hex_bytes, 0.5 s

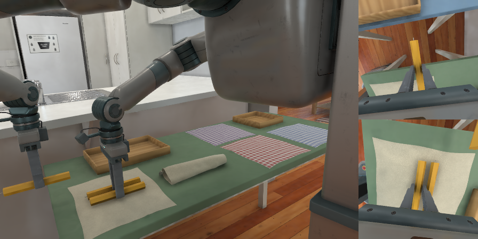R -207 395 674, 0 100 0, -51 0 86, 24. L -429 337 649, 0 100 0, -52 0 85, 24. Base. Camera 413, -1 25 97, 100 5 0

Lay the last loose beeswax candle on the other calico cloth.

80B8017F08037F77FFB2B800800800800800800D94800800800
